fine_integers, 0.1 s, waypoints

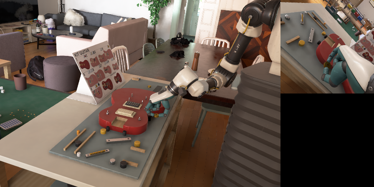R 335 -380 89, 0 0 -100, 63 -78 0, 8, tips 18 31 106, 18 63 108, 6 45 63, -10 42 57, -22 42 51. Base. Camera 1085 203 604, -67 -62 -40, -70 71 9
33502,-37989,8941,29599,10451,21,823,1785,3050,10629,1813,6270,10793,621,4477,6313,-1047,4222,5651,-2184,4179,5146,0,0,0

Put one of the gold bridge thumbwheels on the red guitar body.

33327,-37966,9021,29602,10452,17,0,1823,3335,10504,1883,5803,10596,622,4479,6304,-974,4173,5699,-2114,4089,5210,751,-54,-252
